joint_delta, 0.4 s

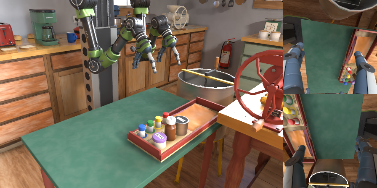R joints -21 5 137 -15 -100 -166, 457 -109 242, 7 0 -100, -100 1 -7, 126, tips 0 -75 146, 12 74 147, -12 74 146. L joints -23 5 137 -17 -101 -165, 454 101 242, 7 1 -100, 100 2 7, 126, tips 0 75 146, 12 -74 146, -12 -74 146. Torso joints 601. Base. Camera 1215 -900 582, -64 65 -41, 71 71 2

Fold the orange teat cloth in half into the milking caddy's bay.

done
